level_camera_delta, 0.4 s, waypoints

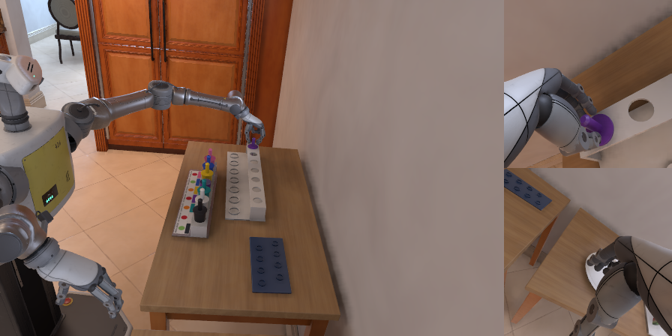R -291 682 516, 0 100 0, 100 0 -6, 104, tips 9 -10 133, 25 112 135, 7 113 135, -11 113 131. L 85 806 1590, 0 100 0, -99 0 -14, 26, tips 15 -29 134, 26 -72 135, 7 -72 135, -11 -43 71. Base. Camera 908, 5 52 85, 100 -10 0

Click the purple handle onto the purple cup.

R500500500500500500500 L500506500500500500488t501494500i500506500m500506500r500500499 B500500500
